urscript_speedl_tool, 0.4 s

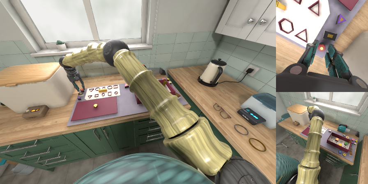R -500 517 627, 0 100 0, -89 0 -46, 32. Base. Head -20 42. Camera 581, 0 67 74, 100 0 0

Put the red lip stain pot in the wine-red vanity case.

speedl(in_tool([0.000, 0.000, 0.038, 0.00, 0.00, 0.00]), a=5)
rq_move(181)
set_base([0.000, 0.000, 0.000])
set_head([0.00, 0.00])
